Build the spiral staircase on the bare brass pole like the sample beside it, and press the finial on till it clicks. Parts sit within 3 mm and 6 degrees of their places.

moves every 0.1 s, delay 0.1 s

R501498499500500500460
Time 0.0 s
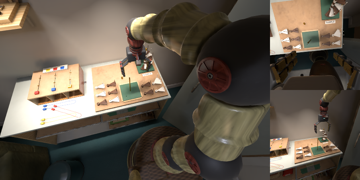C561 R500645361500600499598500520132e536531273

R502498499500499500460
R503499499500497500460
R506499499498490500500
R510498499497481499500
R514501499496471498460
R517506499495463497460
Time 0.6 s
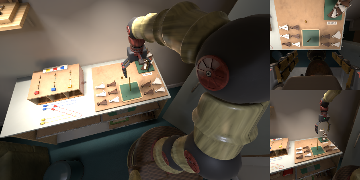C561 R503645361502600497592500540118e536532275

R518517499495459496460
R519529499495458494460
R519542498496457493460
R518552498497457493460
R518556497498459494460
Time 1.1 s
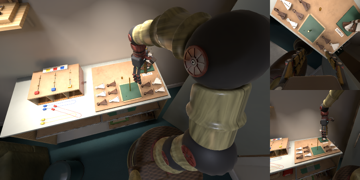C561 R512660361515599493539500592073e532535284

R518556497500461494466
R515550497501468495500
R510542497501478496500
R505529498501488498500
R503516499
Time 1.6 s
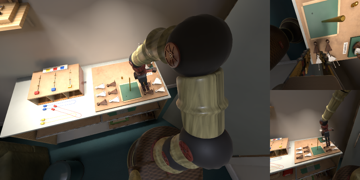C561 R519687360526597503483501599034e527542293

R502505499501499500500
hold
hold
hold
hold
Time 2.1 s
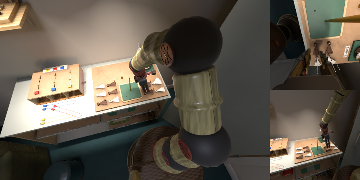C561 R519690360526596505481500598034e527543294

hold
hold
R502497499
hold
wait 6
R501501499
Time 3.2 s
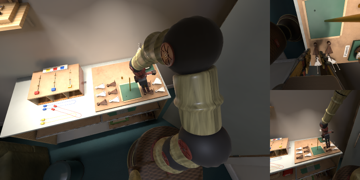C561 R519690360526596505481500598034e527542294

R501506499
R501514500
R500521501
R500527501
R501529501501500501500
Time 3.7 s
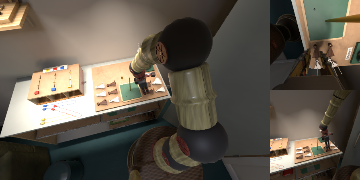C561 R519699360526596504481501598034e524547300

R501524500
R501517499
R501510498
R501506499
R501502499
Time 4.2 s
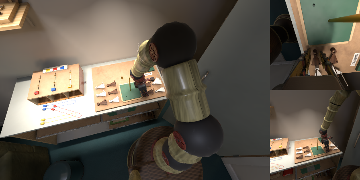C561 R519708360525597505481500598034e522552305

hold
hold
R501499499500500500466
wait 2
R501498500
hold
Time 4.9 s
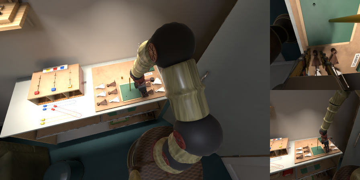C561 R519709360525597505481500598033e522552306

hold
hold
hold
hold
hold
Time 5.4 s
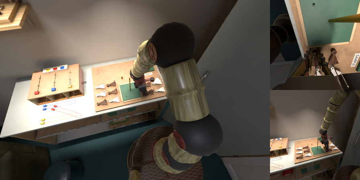C561 R519709360525597505481500598018e522552306

hold
hold
R501495499
R501490499
R501478499
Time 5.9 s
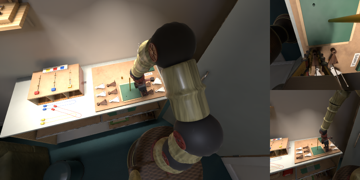C561 R519707360525597505481500598017e523551304

R501466499500501500500
R498452499500506500500
R494444499499514500500
R488439501499525500500
R483439502499534500500
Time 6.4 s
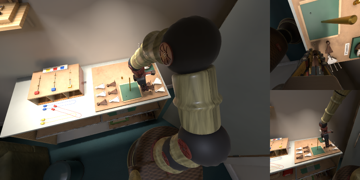C561 R516683360526597501501499600017e527541292

R480440502499540500500
R479444501499543500500
R479454500499545500500
R479467500499545500500
R479482501499545501500
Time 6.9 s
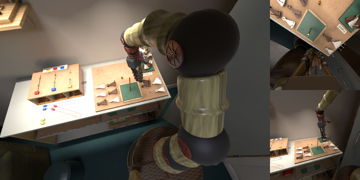C561 R505657361519597482570499571017e528537290

R479492501500545501500
R479497500500546500500
R479498500500545500500
R481499499500542501500
R483499499500538501500
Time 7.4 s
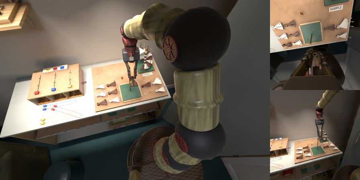C561 R493655361501597474600499498017e528538293

R487499499500530501500
R491500500500520501500
R496503500500510501500
R500505499
hold
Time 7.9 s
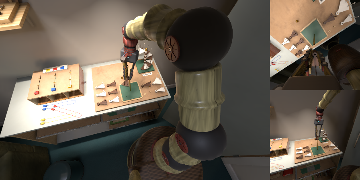C561 R488657361492597475594499466017e528539293

hold
R501498499
hold
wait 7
R502499500
R503499502
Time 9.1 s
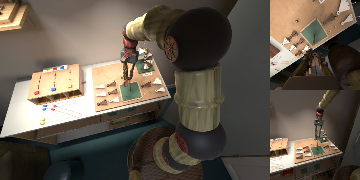C561 R488657361492597475594500467017e528539293

R503500505
R504500509501501500500
R505501511
R505501511
R504502507501500500500
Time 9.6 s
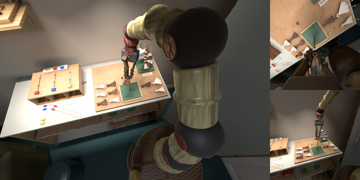C561 R490658366492597476594500466017e528540296

R503502503
R502502500
R501501499
R501502499
R501502499
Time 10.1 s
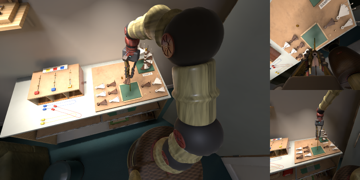C561 R490660367492597477594500466017e528541297

R501503499
R501502499
R501503499
R502504499
R502506498
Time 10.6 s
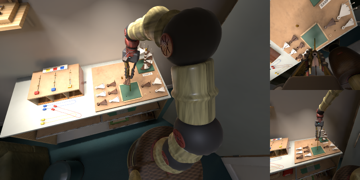C561 R490663367492597477594500466017e527542298

R501508499
R501516499
R501526499
R501533499
R501536499
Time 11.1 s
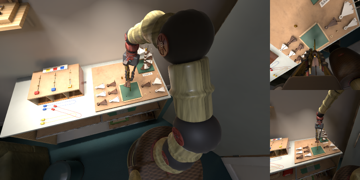C561 R490672367492597476594500466017e525545304

R501537499
R502537499
R502536499
R501535499
R501534499
